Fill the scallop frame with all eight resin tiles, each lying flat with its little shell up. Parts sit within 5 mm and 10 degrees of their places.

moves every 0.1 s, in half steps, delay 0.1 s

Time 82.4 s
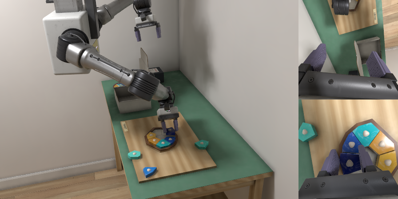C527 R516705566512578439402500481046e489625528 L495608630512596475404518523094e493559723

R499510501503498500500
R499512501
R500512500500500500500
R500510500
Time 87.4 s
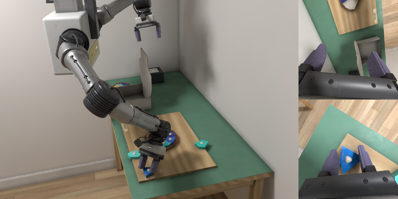C527 R486711506467581451418500557044e453619491 L495608630512596475404518523094e493559723

R499456499
R500444500
R500462500
R500488500
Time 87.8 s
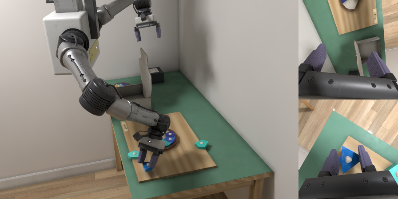C527 R487701506467581452418501557044e450614488 L495608630512596475404518523094e493559723

hold
hold
hold
R500500500
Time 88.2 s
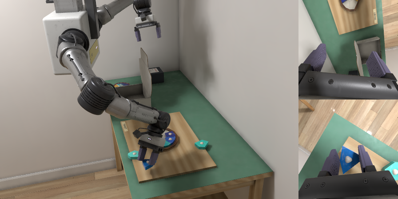C527 R486701506467581451418500557044e450614488 L495608630512596475404518523094e493559723

R503494508501494499500
R509482525501484499500
R517478546500470500500e523494511
R523484566499454501500e539498520
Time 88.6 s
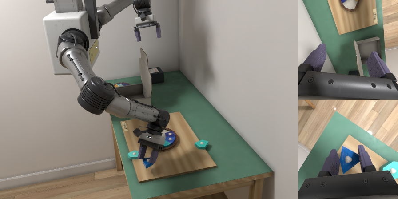C527 R488698509471581449413501550044e452614489 L495608630512596475404518523094e493559723

R526490577500448500500
R527492581500446500500
R529494580500446500500
R530496581500446500500
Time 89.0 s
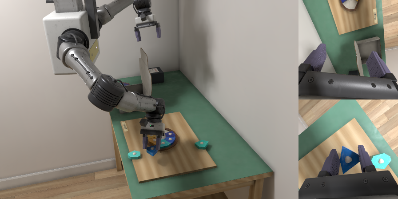C527 R494696526493581442401500512044e462615495 L495608630512596475404518523094e493559723

R529498583500446500500e550506540
R526500583500446500500e551504543
R527502581500446500500e548504543
R528504584500446500500
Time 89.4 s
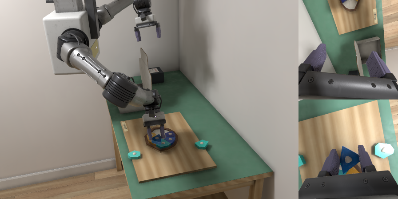C527 R501696546520581445406500466044e473617504 L495608630512596475404518523094e493559723

R528504584500446500500
R528506584501446499500
R528508584501446499500
R526512586500446500500
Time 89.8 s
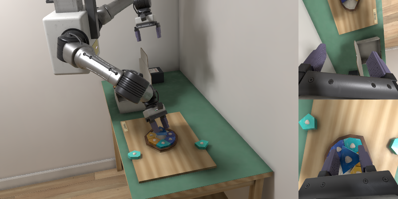C527 R508697565541581458428501431044e482618514 L495608630512596475404518523094e493559723

R523516577500452500500e535500550
R517520558500464500500
R512522536500476500500
R503522514
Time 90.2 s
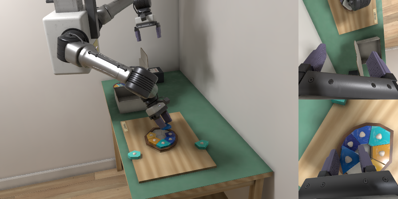C527 R512701578551581470449500414044e488619523 L495608630512596475404518523094e493559723

R500514503
R499506499
hold
R500500500
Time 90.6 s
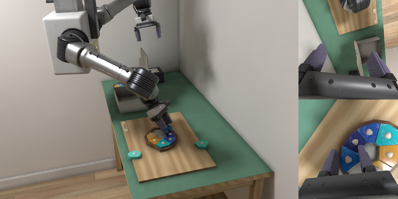C527 R512704579552581471451500413044e488621524 L495608630512596475404518523094e493559723

hold
R500502500
R500506500
R500510500501500501500
R500510500
R500510500
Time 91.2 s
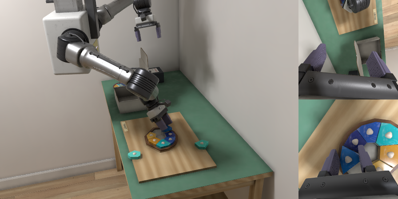C527 R512705579551581471451500413044e488622524 L495608630512596475404518523094e493559723

R500510500
R500510500
R500510500
R501510501
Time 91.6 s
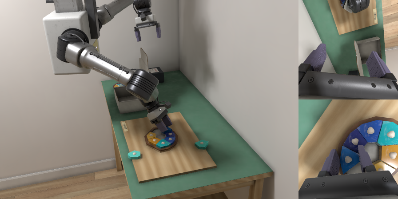C527 R512707579551581471451500413044e487623525 L495608630512596475404518523094e493559723

R504508501500502500500
R504506501
R501504501
R500504500
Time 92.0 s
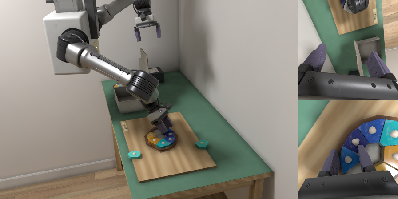C527 R513709579551581471450500413044e488624525 L495608630512596475404518523094e493559723

hold
hold
R500500500500500500510
R500500500500500500506
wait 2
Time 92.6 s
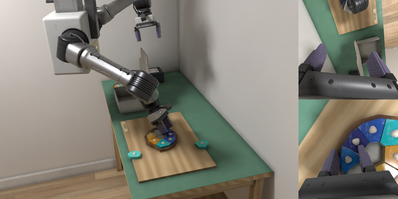C527 R513709579551581471450500413049e488624526 L495608630512596475404518523094e493559723

hold
hold
R500496500
R500480500
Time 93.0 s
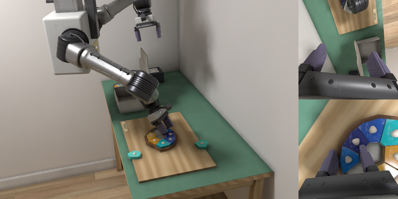C527 R513709579551581471450500413050e488624525 L495608630512596475404518523094e493559723

R504460498500500500529
R521454487500496500500
R542460474499490499500
R565470457499484499500
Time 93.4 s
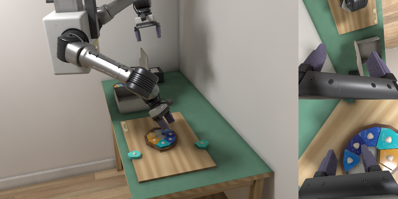C527 R519700575553581473455500411070e487617521 L495608630512596475404518523094e493559723

R582478446500480497500e473474453
R589486441500478497500e472478454
R589492441499478499500e481476468
R592498441500478497500e488480480
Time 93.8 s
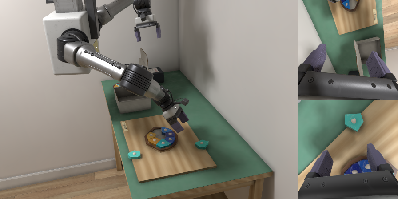C527 R536697563557580481468500405079e482611513 L495608630512596475404518523094e493559723

R588506443500478497500
R570518453500482497500
R550524468500488497500e493526499
R525520485500494500500e491528497
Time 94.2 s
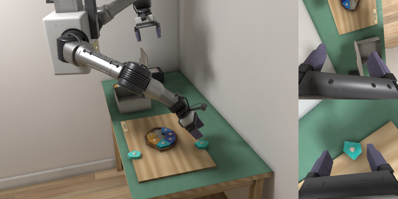C527 R552701552560579489481500402079e481612511 L495608630513596475404518523094e493559723

R506508494500498500500e496514499
Re499504499
R499500501
hold
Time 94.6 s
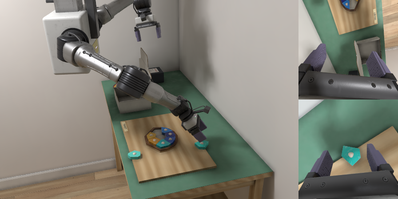C527 R552701552561579489482500402079e480613511 L495608630512596475404518523094e493559723

hold
hold
R499502501
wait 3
R508522497500500500493
